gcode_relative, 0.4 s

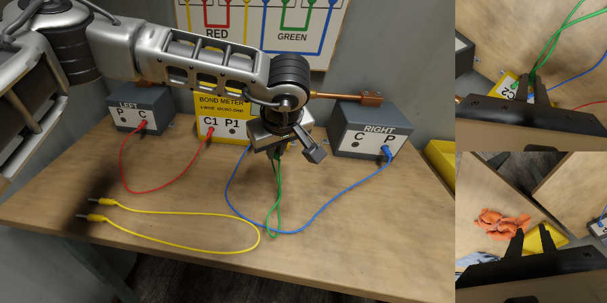R 306 -403 184, 34 -17 -93, 43 90 -1, 32. L 494 39 85, 40 0 -92, -52 82 -23, 12. Base. Head 18 41. Camera 120 27 395, 72 24 -65, 31 -95 0

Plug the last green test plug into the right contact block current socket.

T2 G91 G1 X29.6 Y-90.0 Z0.8 A-4.9 B-3.8 C-10.7 S0.4
